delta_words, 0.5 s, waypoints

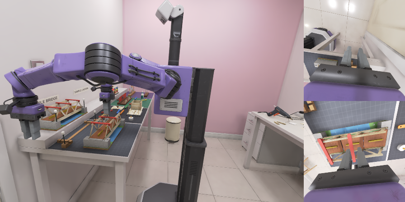R -261 296 846, 0 100 0, 7 0 100, 21. L -444 287 504, 0 100 0, -100 0 10, 21. Base. Camera 449, 1 25 97, 100 -5 0

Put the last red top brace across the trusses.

R left 60 up 8 away 190 ccw 20 L away 1 B500500500
